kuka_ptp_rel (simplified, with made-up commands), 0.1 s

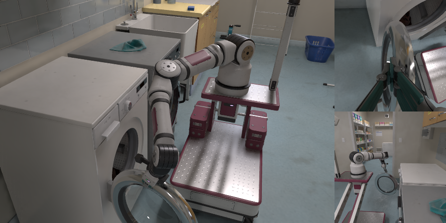R joints 43 94 68 68 83 -94 129, 845 -232 667, -32 -37 -88, -94 26 23, 0. Torso joints 357. Camera 1566 38 1435, -83 -23 -51, -29 96 4

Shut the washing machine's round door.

PTP_REL {A1 1.60, A2 0.33, A3 0.47, A4 4.49, A5 -0.83, A6 -0.36, A7 2.58}
